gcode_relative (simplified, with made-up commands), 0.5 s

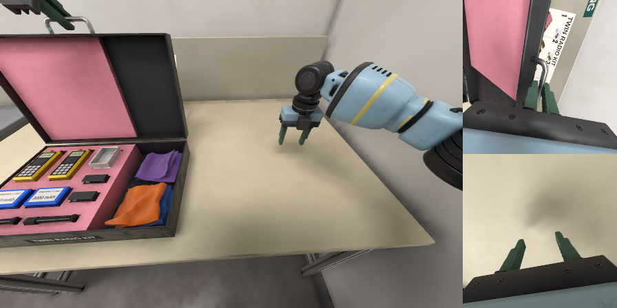R 631 -209 73, 0 0 -100, -3 -100 0, 61. L 719 407 385, 69 5 -72, 72 4 69, 10. Base. Head 0 45. Camera 218 0 421, 71 0 -71, 0 -100 0

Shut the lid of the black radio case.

T2 G91 G1 X-32.7 Y-1.8 Z7.1 A-0.4 B-0.7 C0.3 S7.3
